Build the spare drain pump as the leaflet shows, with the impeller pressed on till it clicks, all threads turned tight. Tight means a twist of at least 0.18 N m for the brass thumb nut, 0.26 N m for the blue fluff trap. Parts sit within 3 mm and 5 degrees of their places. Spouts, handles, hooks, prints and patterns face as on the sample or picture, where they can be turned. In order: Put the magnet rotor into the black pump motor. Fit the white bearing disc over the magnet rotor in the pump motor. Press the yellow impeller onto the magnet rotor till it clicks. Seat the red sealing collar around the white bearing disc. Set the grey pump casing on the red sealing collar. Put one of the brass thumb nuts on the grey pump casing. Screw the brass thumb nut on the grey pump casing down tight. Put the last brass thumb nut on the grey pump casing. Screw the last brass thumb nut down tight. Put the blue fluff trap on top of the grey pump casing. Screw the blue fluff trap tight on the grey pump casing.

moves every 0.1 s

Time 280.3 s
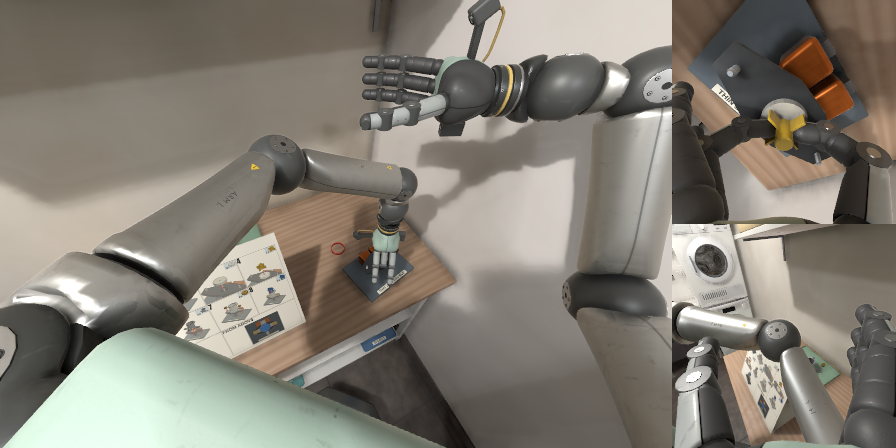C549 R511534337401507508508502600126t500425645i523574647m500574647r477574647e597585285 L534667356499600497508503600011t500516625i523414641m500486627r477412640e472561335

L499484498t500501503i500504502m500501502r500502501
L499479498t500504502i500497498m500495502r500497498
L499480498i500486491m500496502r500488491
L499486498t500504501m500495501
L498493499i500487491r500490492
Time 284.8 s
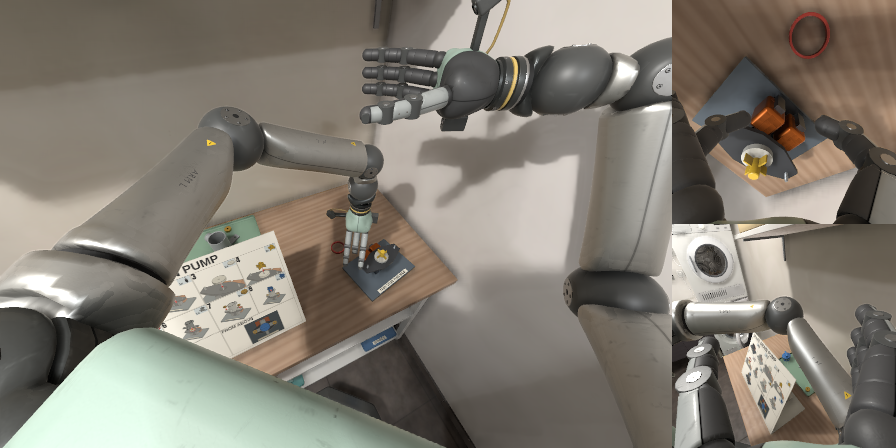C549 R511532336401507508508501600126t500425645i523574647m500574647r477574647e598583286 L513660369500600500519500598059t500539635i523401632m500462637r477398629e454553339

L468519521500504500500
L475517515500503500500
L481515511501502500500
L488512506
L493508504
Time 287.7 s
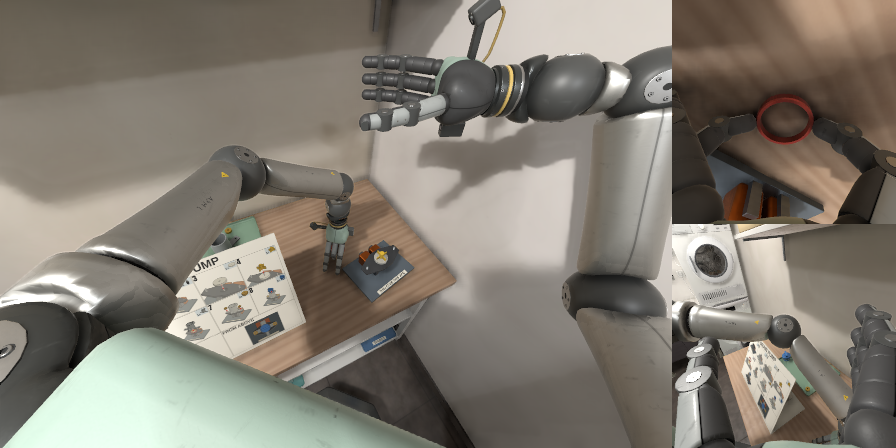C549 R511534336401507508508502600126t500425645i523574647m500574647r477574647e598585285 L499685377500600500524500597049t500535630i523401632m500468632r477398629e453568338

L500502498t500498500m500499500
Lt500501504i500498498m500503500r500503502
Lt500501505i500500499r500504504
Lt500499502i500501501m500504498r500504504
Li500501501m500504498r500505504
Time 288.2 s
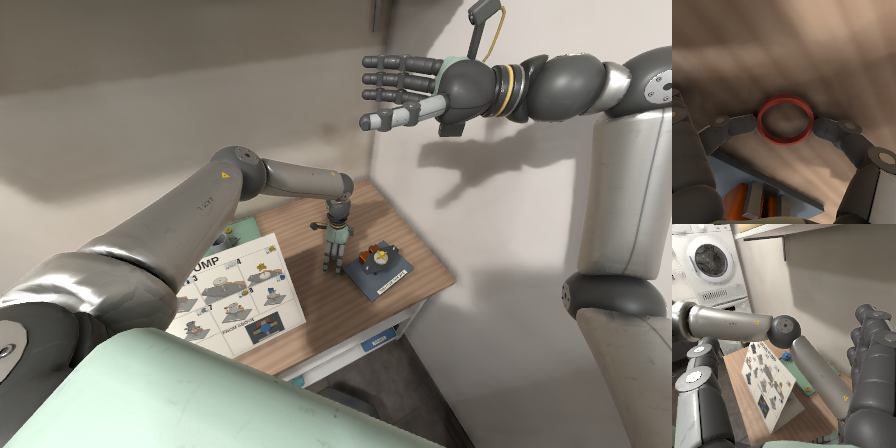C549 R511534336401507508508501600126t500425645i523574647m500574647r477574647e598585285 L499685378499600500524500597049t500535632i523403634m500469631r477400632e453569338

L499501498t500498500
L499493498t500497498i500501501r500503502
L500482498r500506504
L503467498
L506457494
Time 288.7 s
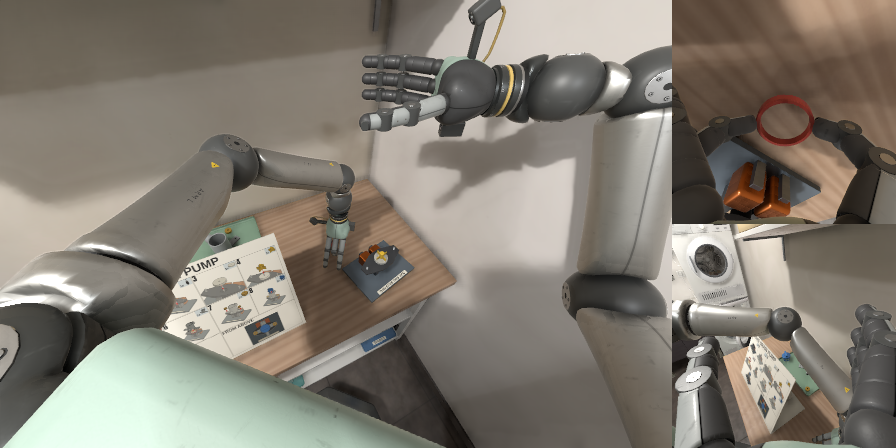C549 R511534336401507508508502600126t500425645i523574647m500574647r477574647e598585285 L500676376500600500524500597048t500535630i523403634m500469630r477408637e450564339

L518453486
L531455479499499500500
L540461474499498500500
Re500500500 L544467472500498500500e529484497
L544476472500498501500e534489496
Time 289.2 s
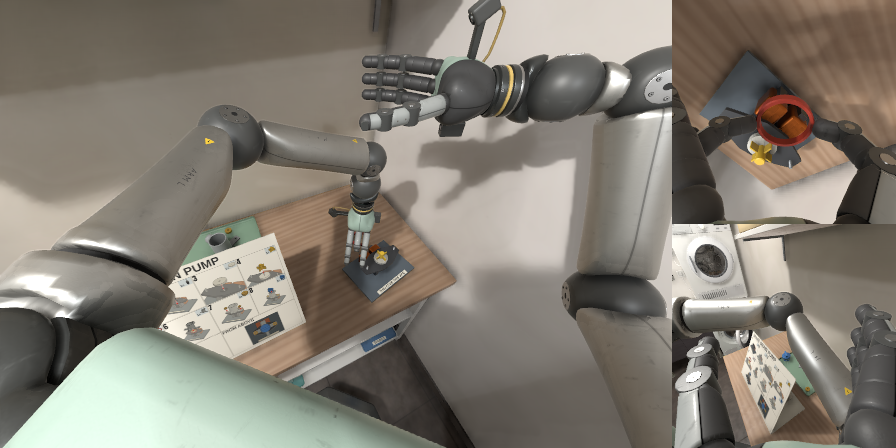C549 R511534336401507508508502600126t500425645i523574647m500574647r477574647e597585285 L519655365500600500522500598048t500535630i523403634m500469630r477409638e455552339

L542485472500498500500e534496493
L534497477
L524506483500499500500
L516509489
L508509493
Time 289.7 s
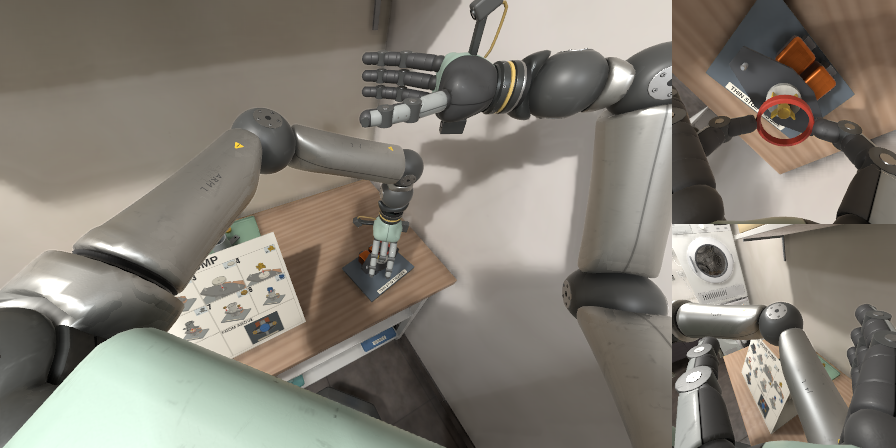C549 R511533336401507508508502600126t500425645i523574647m500574647r477574647e597584285 L533655356499600500519500598048t500535630i523403634m500469630r477409638e469552336

L503505497
L500501498
hold
hold
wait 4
L498499499
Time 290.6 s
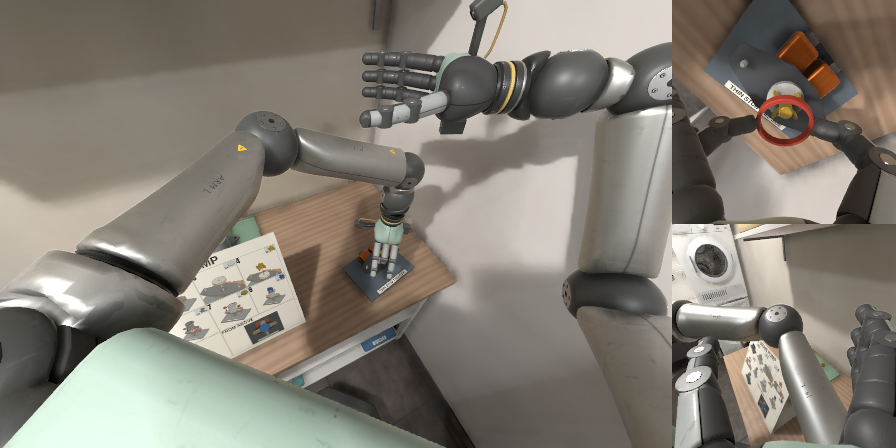C549 R511533336401507508508502600126t500425645i523574647m500574647r477574647e597584285 L534656356500600500519500598048t500535630i523403634m500469630r477409638e470553336

hold
hold
hold
L500506500
L500512500
L499514499
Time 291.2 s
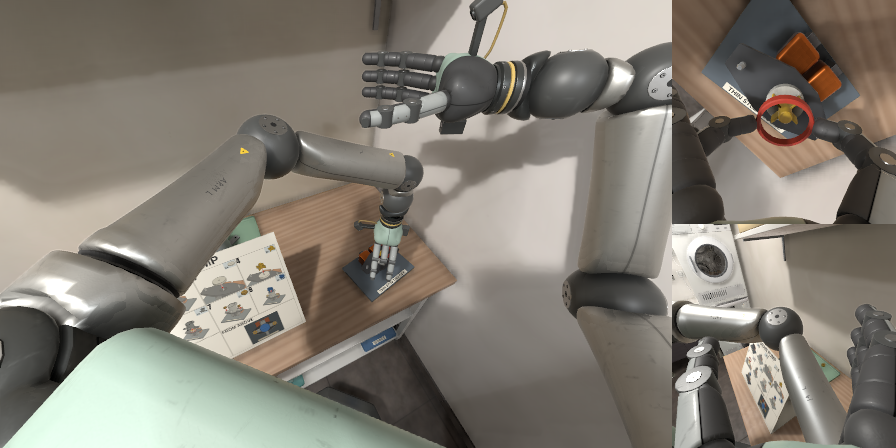C549 R511533336401507508508502600126t500425645i523574647m500574647r477574647e597584285 L534659356500600500519500598048t500535630i523403634m500469630r477409638e471554336

L499513500
L499511499
L499508499
L499504499
hold
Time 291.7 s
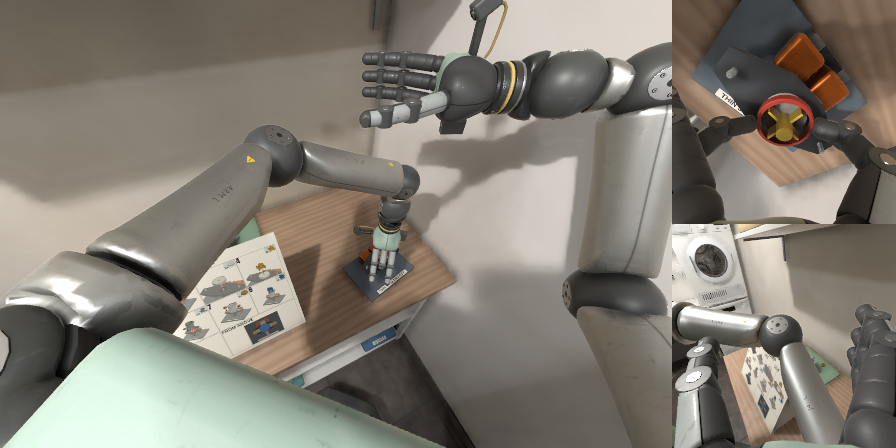C549 R511533336401507508508502600126t500425645i523574647m500574647r477574647e597584285 L534664356500600500519500598048t500535630i523403634m500469630r477409638e471558335

hold
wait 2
L499500498
L499501498
L499503499
L499504499
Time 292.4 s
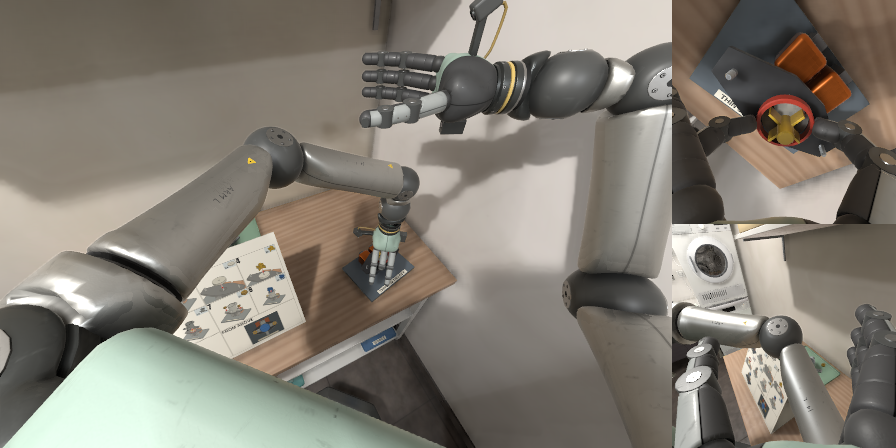C549 R511533336401507508508502600126t500425645i523574647m500574647r477574647e597584285 L534665356500600500519500598048t500535630i523403634m500469630r477409638e472558335

L499504499
L499504499
L499504499
hold
hold
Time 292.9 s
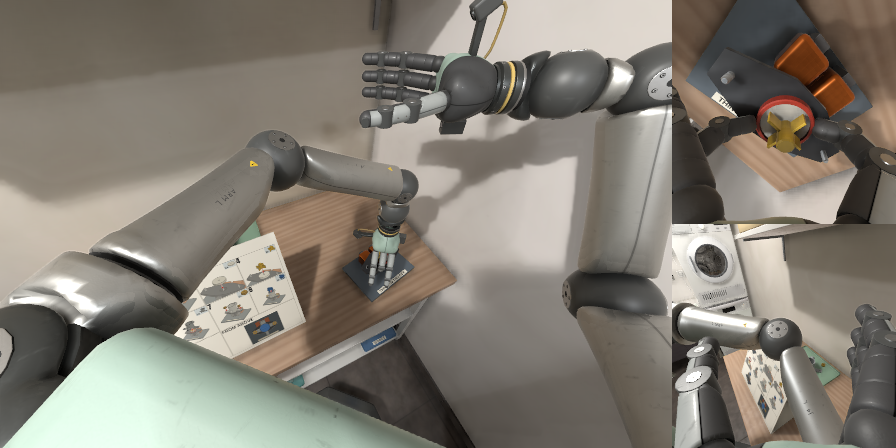C549 R511533336401507508508502600126t500425645i523574647m500574647r477574647e597584285 L534667356500600500519500598048t500535630i523403634m500469630r477409638e472560335

hold
Lt500499500m500502500
Lt500499500m500501500
L499499499t500501501m500499500
L499497499m500499501
L499492499t500501502m500499502
L499488500t500501503m500498503
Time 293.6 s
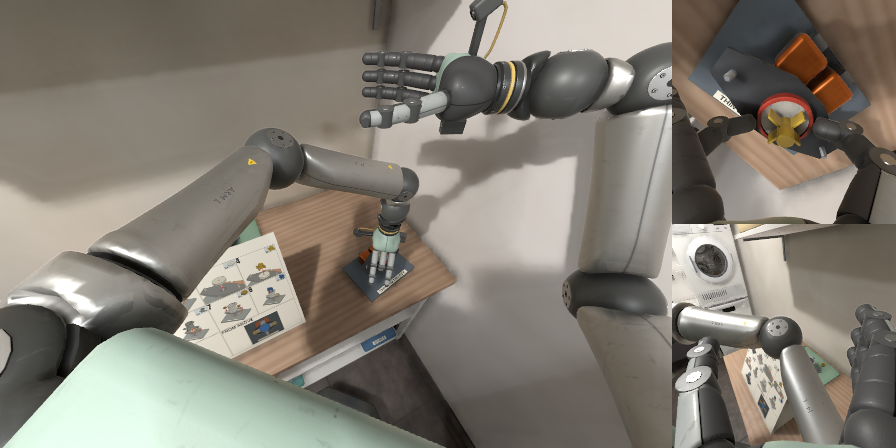C549 R511533336401507508508502600126t500425645i523574647m500574647r477574647e597584285 L534665356500600500519500598051t500536632i523403634m500467632r477409638e472559335

L499491500t500502503i500499499m500497504r500499499
Lt500501501i500497497r500494496
Li500495496r500492494
Li500496497m500500501r500492494
Lt500498498i500494495m500502498r500493495
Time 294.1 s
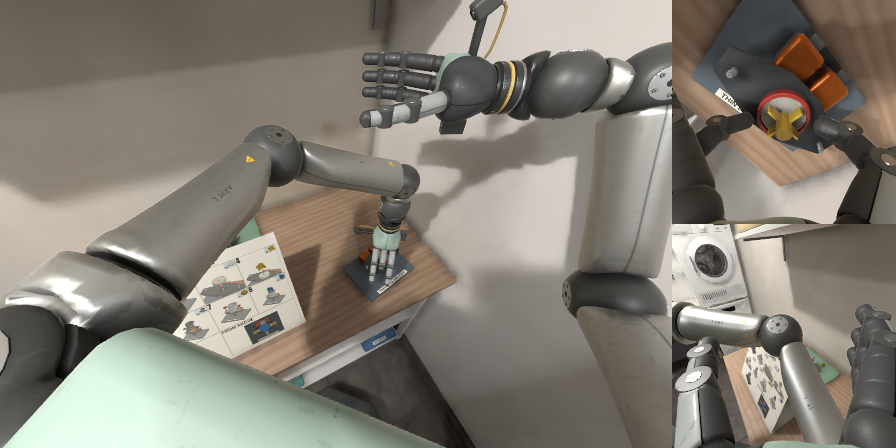C549 R511533336401507508508502600126t500425645i523574647m500574647r477574647e597584285 L534664356500600500519500598055t500537634i523401632m500464635r477401632e471558335

Lt500493495m500506495
Lt500490496i500497497m500509496
Lt500493498m500506499
Lt500497500i500501500m500508497r500502502
Lt500506501i500498498m500502499r500500499
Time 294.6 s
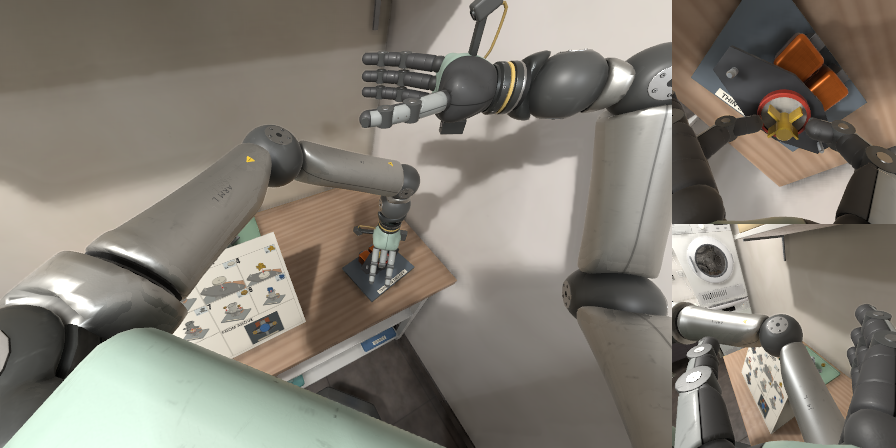C549 R511533336401507508508502600126t500425645i523574647m500574647r477574647e597584285 L534664356500600500519500598038t500529629i523400632m500473631r477398629e471558335

Lt500503500m500503500
Lt500498499m500501501
L499498499t500498499r500498498
Lt500497499m500501500
L499499499t500495500
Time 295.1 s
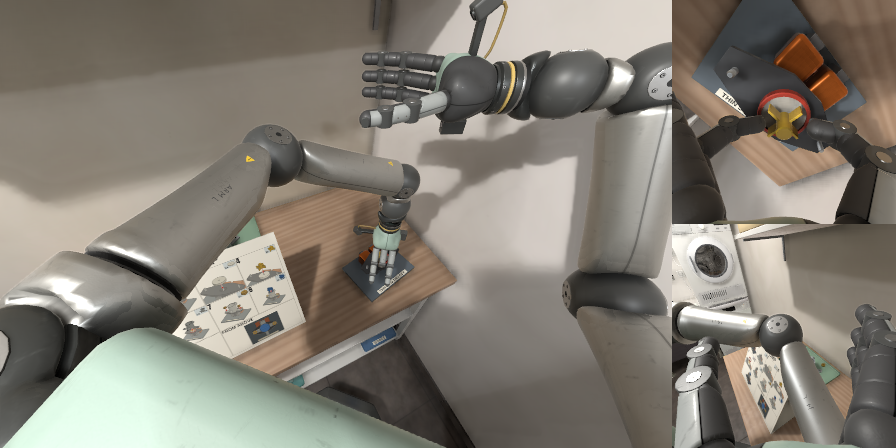C549 R511533336401507508508502600126t500425645i523574647m500574647r477574647e597584285 L534663356500600500519500598036t500530629i523400632m500476631r477401632e471558335

Lt500492498i500499499m500510496r500498498
Lt500499500i500497498m500501500r500496497
L499503499t500499499m500502499
L499507499t500500501m500495502
L499509499m500497501
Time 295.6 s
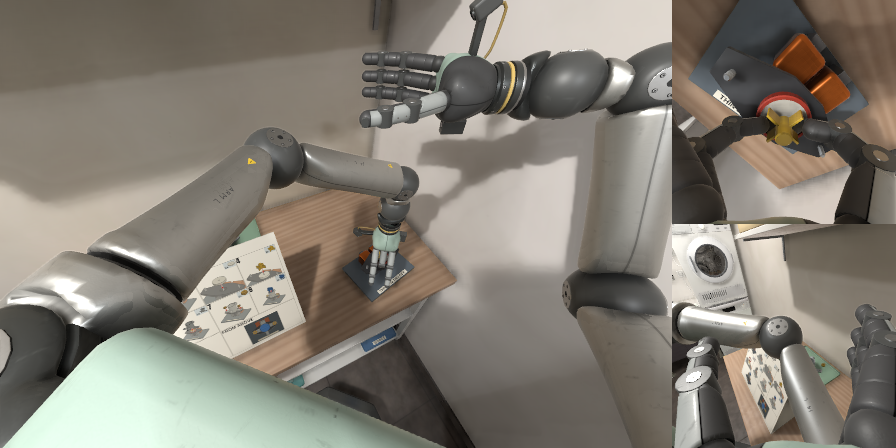C549 R511533336401507508508502600126t500425645i523574647m500574647r477574647e597584285 L534665356500600500519500598029t500525628i523398630m500479630r477398630e472559335

L499510499m500497501
L499512498
L499514497t500501502m500497502
L499514497m500497503
hold
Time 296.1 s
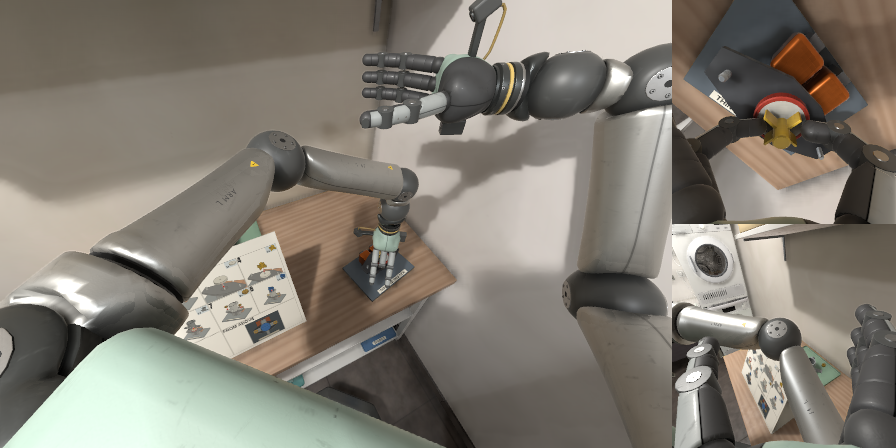C549 R511534337401507508508501600126t500425645i523574647m500574647r477574647e598585286 L535666358500600501519499598029t500524626i523398629m500477627r477397629e473560336

L498507497t500498502i500502502m500503502r500503502
L498500496t500495500i500506505m500509499r500506505
L499493497t500492498m500513496r500506505
L499485497t500493499i500506505m500510497r500506505
L498482498t500504503i500496496m500492504r500495496
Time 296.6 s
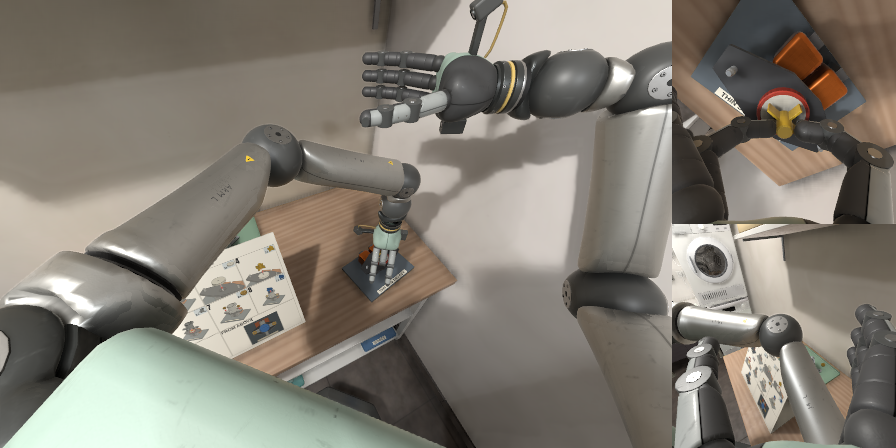C549 R511533336401507508508502600126t500425645i523574647m500574647r477574647e597584285 L534663356499600500520500598014t500519626i523403634m500487626r477404634e471558335

L498487498m500488505
Lm500488505
Lt500504501m500495502
Lm500499500
Lm500501499
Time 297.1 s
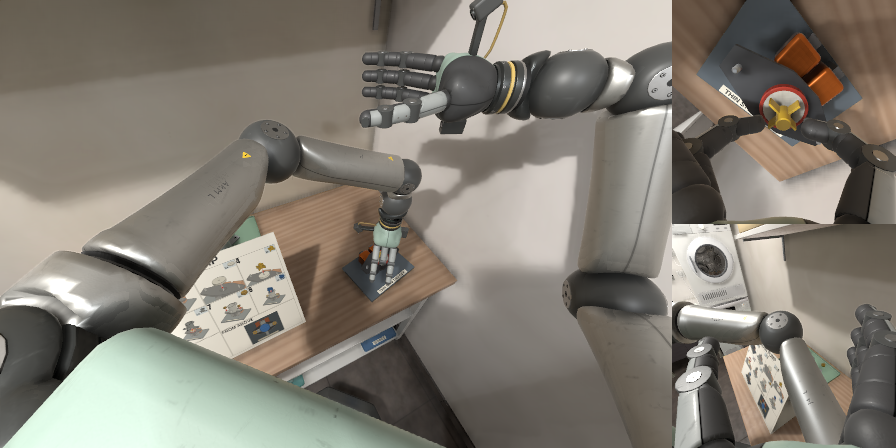C549 R511533336401507508508502600126t500425645i523574647m500574647r477574647e597584285 L534660356500600500519500598032t500525629i523398629m500476631r477397629e470556335

hold
hold
L499498499
L500498499
L500498499
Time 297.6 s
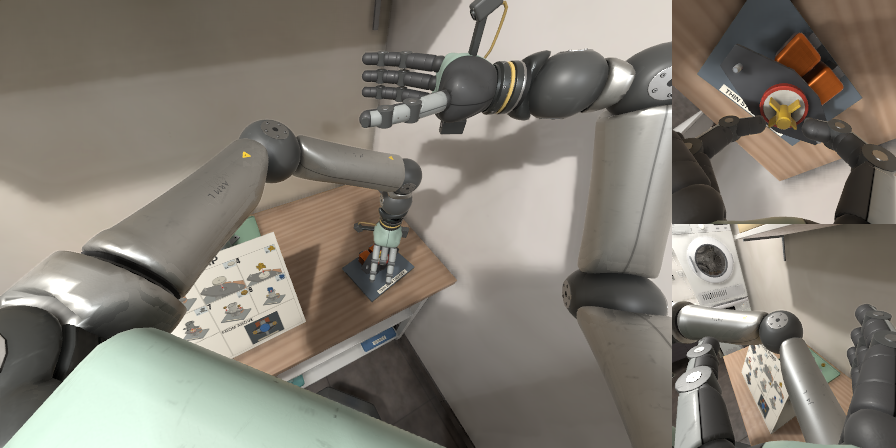C549 R511533336401507508508502600126t500425645i523574647m500574647r477574647e597584285 L534660356500600500519500598032t500526629i523398629m500476630r477397629e471556336

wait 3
Lt500503504m500497504
Lt500514512m500485512
Lt500533517m500466517
Lt500543513m500457512
Lt500536505m500470505
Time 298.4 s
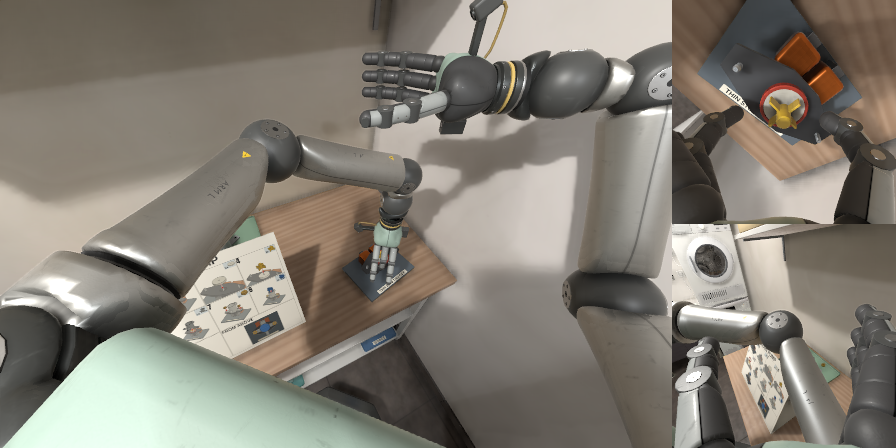C549 R511533336401507508508502600126t500425645i523574647m500574647r477574647e597584285 L534660356500600500519500598090t500553646i523398629m500445648r477397629e471556335

Lt500522499m500481499
Lt500510498
Lm500496499
Lt500501500m500500499
L499493499t500496500m500504500
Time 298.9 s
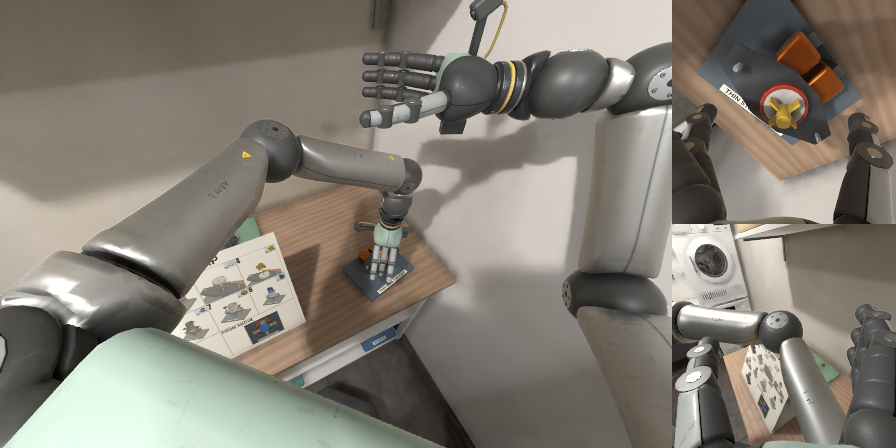C549 R511533336401507508508502600126t500425645i523574647m500574647r477574647e597584285 L534660356500600500519500598126t500575645i523398629m500427647r477397629e471556335

L499484499t500493500m500508500
L491477502t500490499m500510500
L480475506500501500500t500490499m500511500
L464482512500502500500t500492499m500510500
L451492518500503500500t500493500m500510500
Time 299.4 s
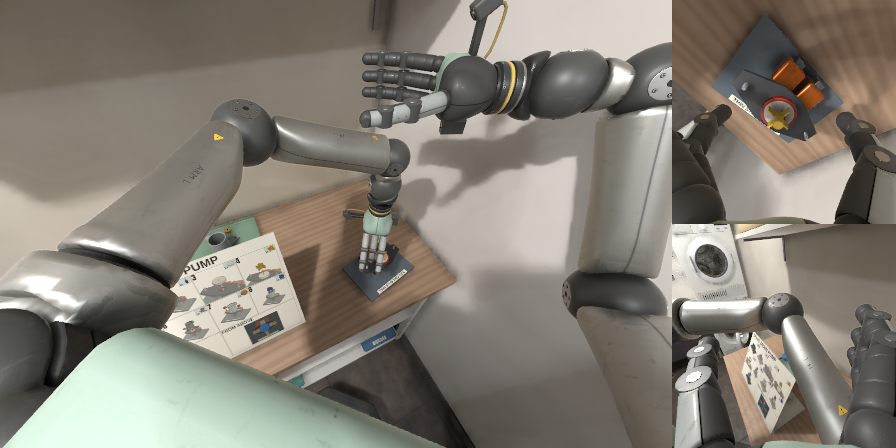C549 R511533336401507508508502600126t500425645i523574647m500574647r477574647e597584285 L526650359500600500521500598104t500562645i523398629m500441647r477397629e461549338

L442498520500504500500t500494500m500511500
L441499519500504500500t500493500m500511500
L442499517500504500500t500493500m500505500e456493500
L442499515500504500500t500492500m500505500
L441499514500504500500t500492500
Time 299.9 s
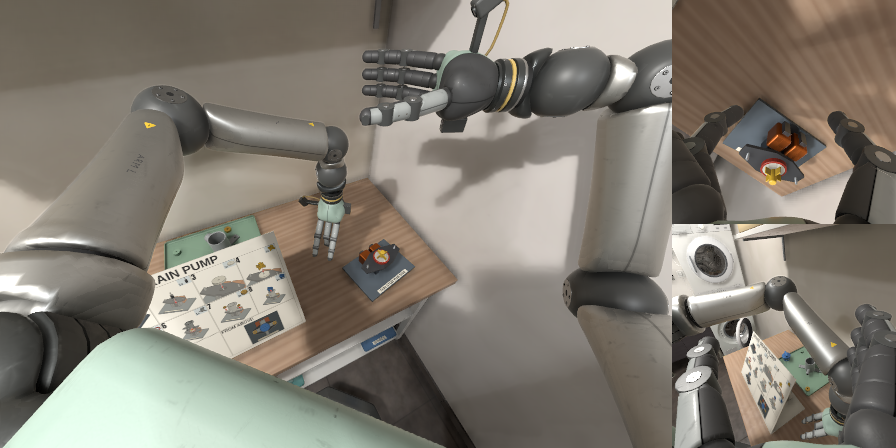C549 R511533336401507508508502600126t500425645i523574647m500574647r477574647e598584285 L492649370500600500529500596082t500553645i523398629m500453647r477397629e435545339

L441499512500504500500t500499500m500508500
L441499511500503501500t500503500m500501500
L440499510500503501500t500501500
L441499508500504500500t500496499e463495487
L441499506500504500500t500490500i500500501m500512499r500501501
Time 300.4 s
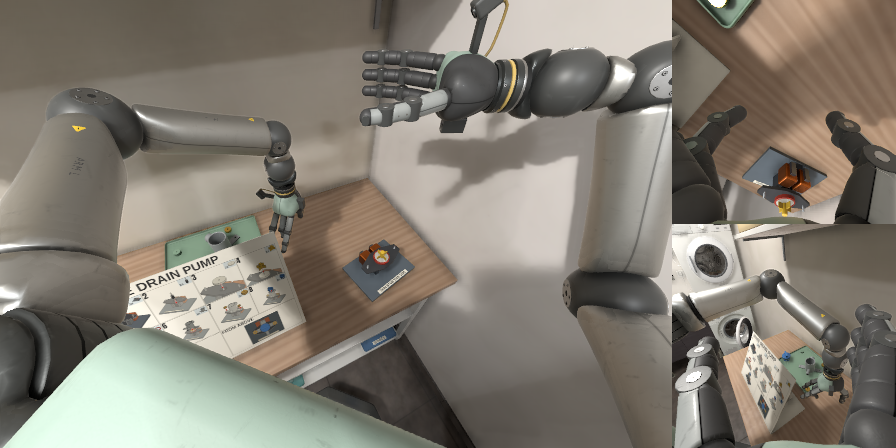C549 R511533336401507508508502600126t500425645i523574647m500574647r477574647e598584285 L463649375500600500535500594078t500552645i523398629m500456647r477397629e412544333

L440499504500504500500t500498500i500499500m500499500r500501500
L439499503500504501500t500498500r500500499
L440498502501504501500
L440499500501503501500m500497500r500496496
L441499499500503500500r500496496e472507480
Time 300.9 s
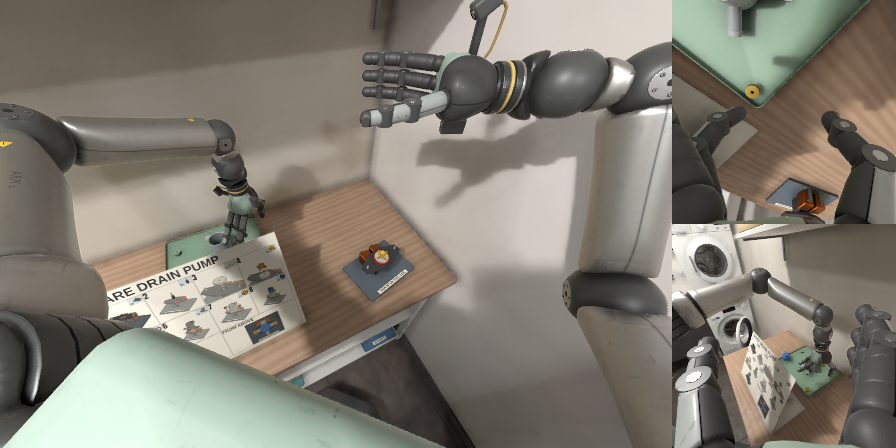C549 R511533336401507508508502600126t500425645i523574647m500574647r477574647e598584285 L427650377500600500542500591074t500547645i523397629m500455647r477401632e392544322

L442499497500504500500
L445500496500504501500
L450501495500503501500
L459505496500502501500r500496496
L469509496e492510493
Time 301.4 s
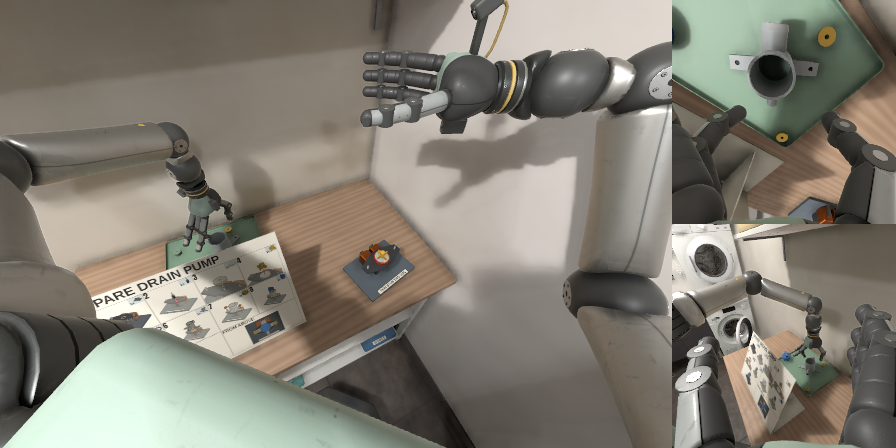C549 R511533336401507508508502600126t500425645i523574647m500574647r477574647e598584285 L400652376500600500547500588074t500547645i523397629m500455647r477401633e381547312

L479510496500501500500
L486507497500501500500r500496496
L493503498
hold
Lr500496496
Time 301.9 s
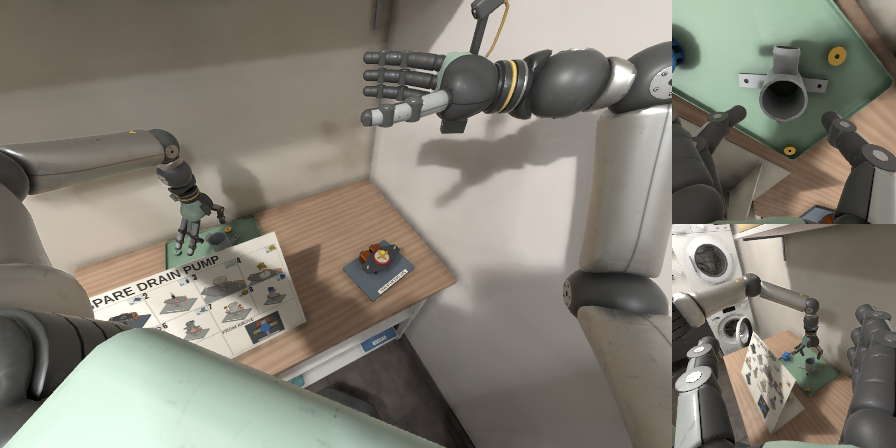C549 R511533336401507508508502600126t500425645i523574647m500574647r477574647e598584285 L395655375500600499548501588074t500547645i523397629m500455647r477402633e379550310

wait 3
L501498499r500496496
L502498499
hold
L501498498r500494494
hold
hold
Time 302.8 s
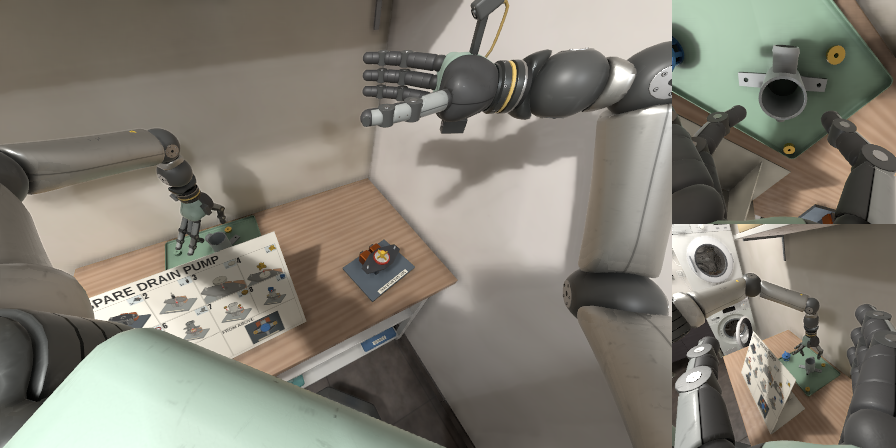C549 R511533336401507508508502600126t500425645i523574647m500574647r477574647e598584285 L395654375500600499548501588074t500547645i523397629m500455647r477401632e379550310

L501507498r500496496e504499506
L502516497e506504507
L502522497e506510507
L500524498
L501518499
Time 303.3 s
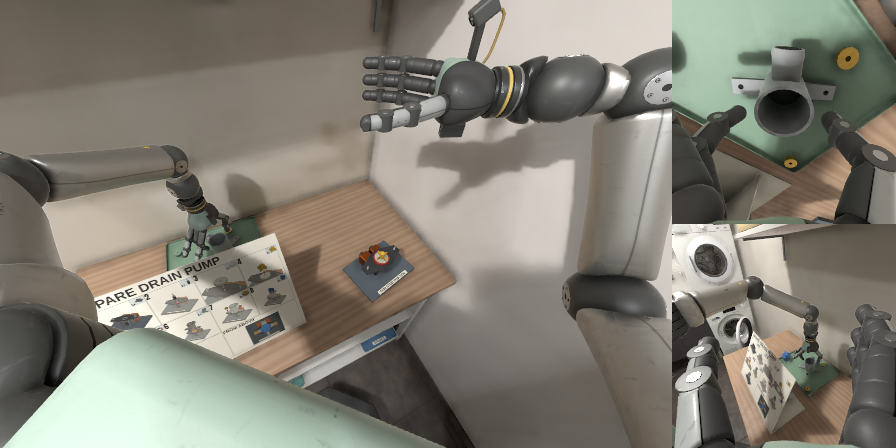C549 R511535336401507508508502600126t500425645i523574647m500574647r477574647e598585285 L395666374500600499548501588074t500547645i523397629m500455647r477402633e381554312

L501511499501499500500r500496496
L500505498
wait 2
Lr500496496
Lt500499500m500502500
Lt500496500m500505500
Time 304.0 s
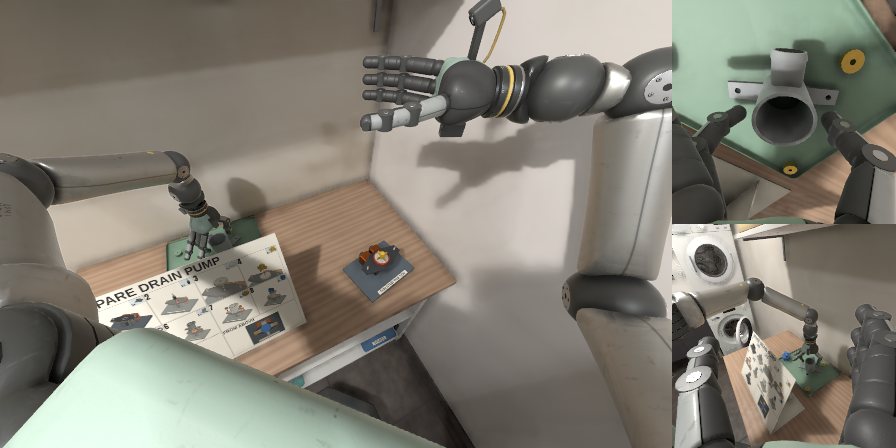C549 R511535336401507508508502600126t500425645i523574647m500574647r477574647e598585285 L395668374500600500547500588074t500547645i523397629m500455647r477402633e381556312

hold
Lt500496500m500505500
Lt500496500m500505500
Lt500496500m500505500
Lt500495500m500505500
Lt500495500m500505500
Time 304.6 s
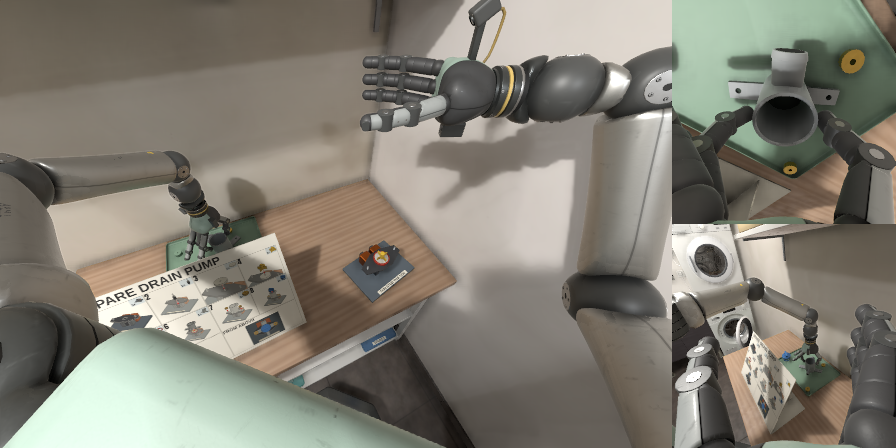C549 R511535336401507508508502600126t500425645i523574647m500574647r477574647e598585285 L395668374500600500547500588059t500540645i523397629m500464647r477402633e381556312

Lt500495500m500501500
Lt500494499i500501501m500510498r500496496
Lt500482496i500504503m500529492r500498499
Lt500471491i500507506m500545482r500501501
Lt500468490i500506505m500547479r500504503
Lt500466489i500506505m500548478r500507505
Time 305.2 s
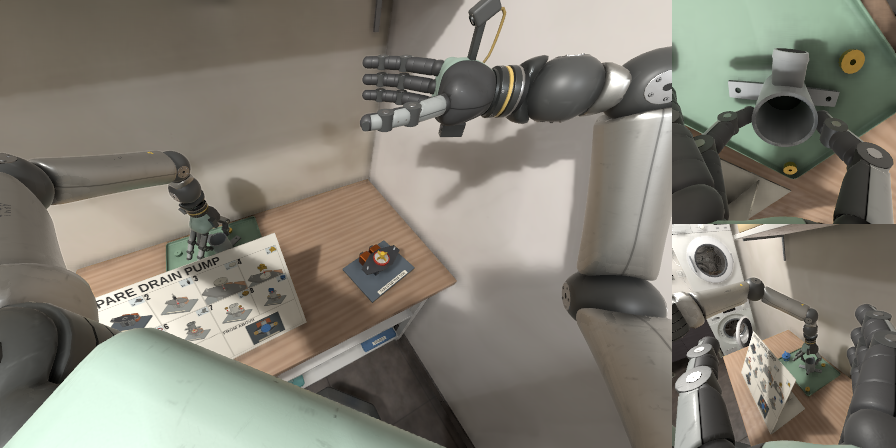C549 R511535336401507508508502600126t500425645i523574647m500574647r477574647e598585285 L395668374500600500547500588053t500537645i523402634m500466646r477403634e381556312

Li500506505r500507505
Li500507505r500507504
Lr500507504
L501497499r500507504
L501489499r500507504
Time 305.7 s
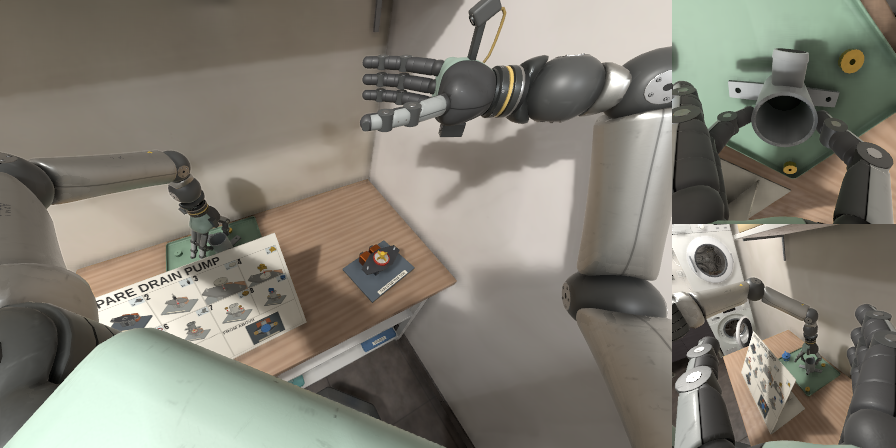C549 R511535336401507508508502600126t500425645i523574647m500574647r477574647e598585285 L395668374500600500547500588053t500537645i523413642m500466646r477414641e381556312

L502478499r500507504
L506466499500501500500
L515459502
L534465508500502500500
L551476512500504501500
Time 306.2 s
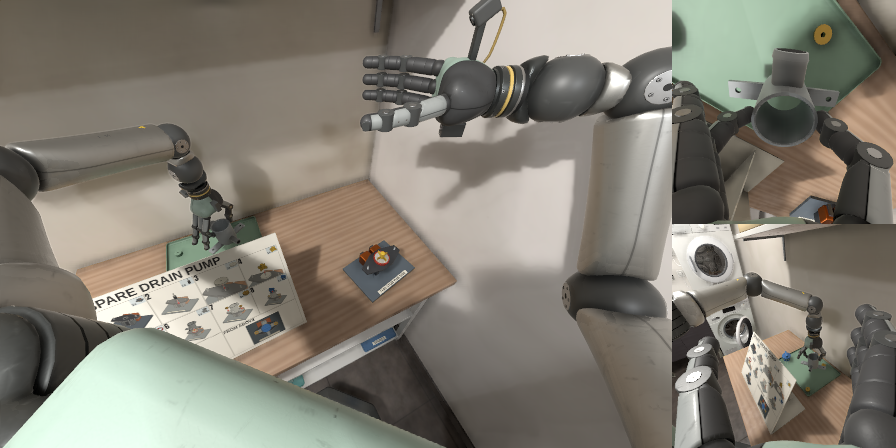C549 R511534336401507508508502600126t500425645i523574647m500574647r477574647e599585285 L406651377500600500550500587053t500537645i523414642m500466646r477420645e381551312

L560484513499505501500
L563485513499505500500e535491530
L563486510500505500500e537490528
L562487507500504500500
L563488503500504499500
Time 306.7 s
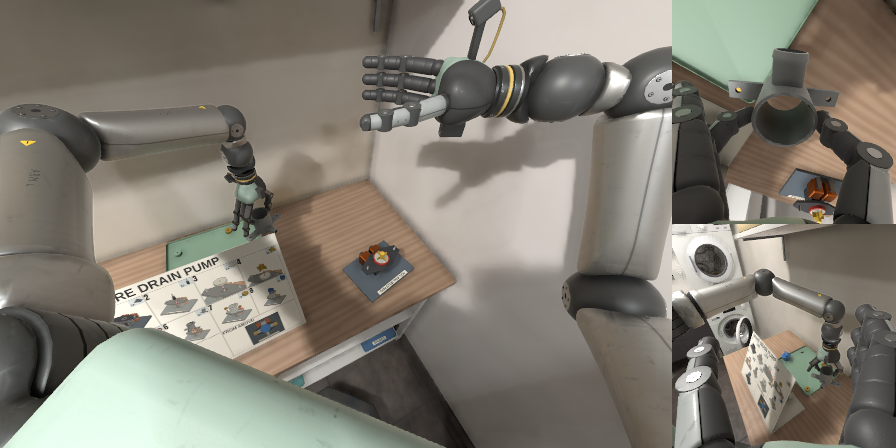C549 R511534336401507508508502600126t500425645i523574647m500574647r477574647e598585285 L439644383499600499557501582053t500537645i523414642m500466646r477420645e398546326

L563488501500505499500
L563489498500505500500e541490519
L563490495500505500500e546488518
L563490492501505500500e545492515
L563491488500505500500e543495512
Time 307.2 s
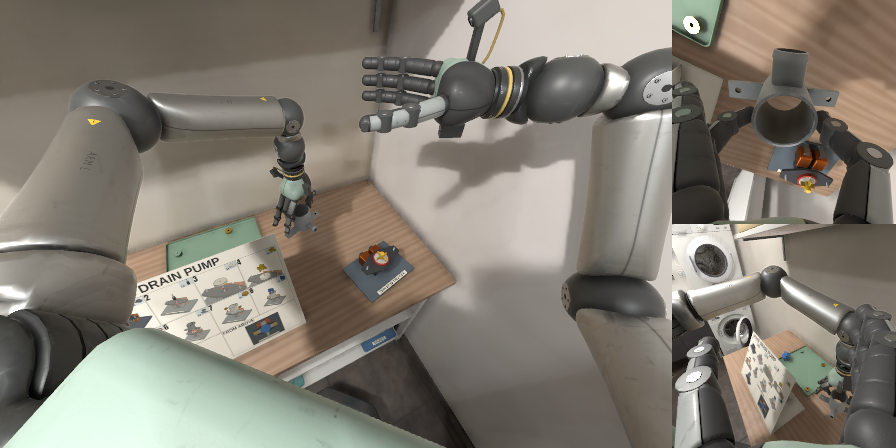C549 R511535336401507508508502600126t500425645i523574647m500574647r477574647e598585285 L469640382499600500564501577053t500537645i523414642m500466646r477420645e419542335

L562492484500505499500
L561492482500505499500e546493507
L561494479500505500500e551492505
L559494477500505500500e548494502
L558495474500505500500
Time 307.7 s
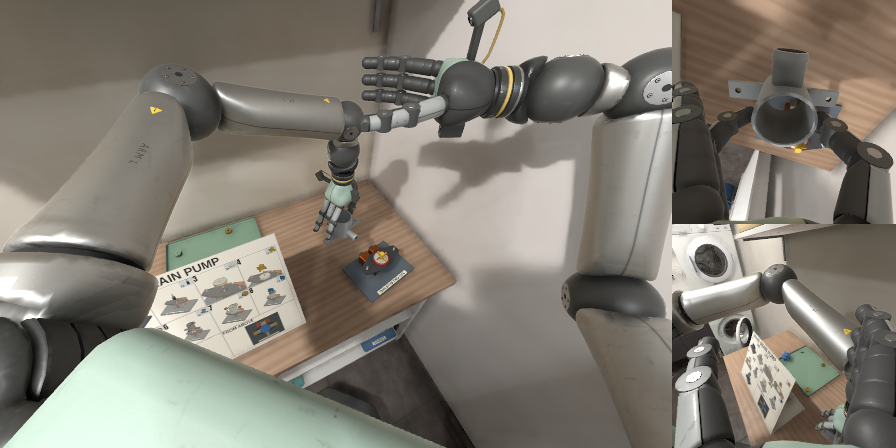C549 R511535336401507508508502600126t500425645i523574647m500574647r477574647e598585285 L502637373500600499571501571053t500537645i523414642m500466646r477420645e442538338

L557496472500504500500
L552498472500504500500e543508497
L546501472500504499500e539512496
L536506476500503499500e532507495
L527509481501502499500e528502494
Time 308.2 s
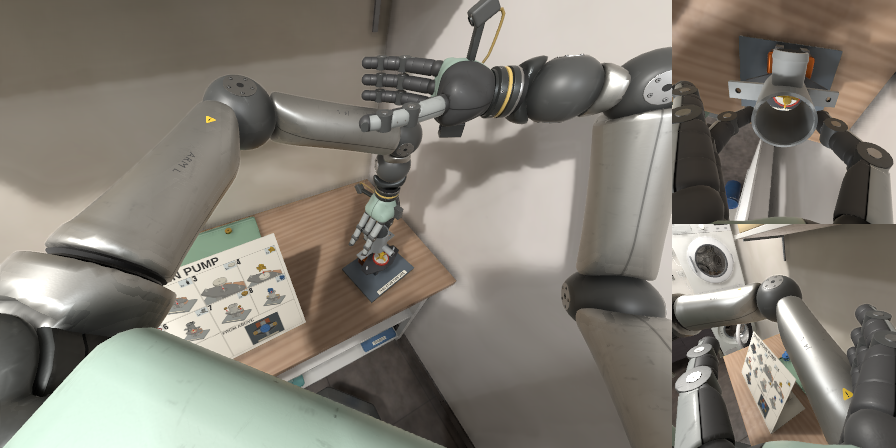C549 R511535336401507508508502600126t500425645i523574647m500574647r477574647e597585285 L530638359500600500576501565053t500537645i523414642m500466646r477420645e463541337

L518508487501502500500e521504495
L510506491e514507497
L504503495e506505499
Le504501499
hold
